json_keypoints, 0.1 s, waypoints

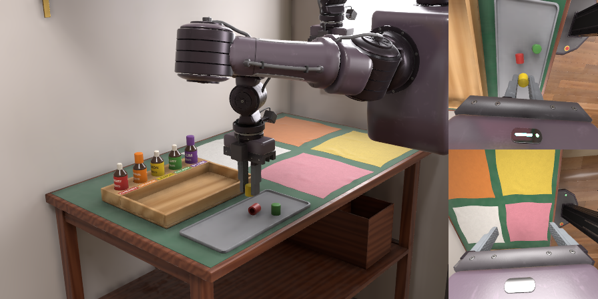R 419 -211 263, 0 0 -100, -100 -1 0, 110. L 341 231 82, -1 0 -100, -100 -1 1, 21. Base. Camera -446 1172 598, 64 -70 -33, -74 -67 -3
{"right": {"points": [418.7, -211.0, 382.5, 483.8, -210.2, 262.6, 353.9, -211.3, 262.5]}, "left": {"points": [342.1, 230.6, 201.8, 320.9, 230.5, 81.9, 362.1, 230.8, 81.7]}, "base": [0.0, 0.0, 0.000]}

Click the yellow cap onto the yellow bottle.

{"right": {"points": [420.0, -211.7, 381.9, 485.0, -210.8, 261.9, 355.0, -211.9, 261.9]}, "left": {"points": [398.5, 228.4, 221.8, 382.2, 227.5, 101.9, 413.8, 227.8, 101.8]}, "base": [0.0, -0.4, 0.000]}
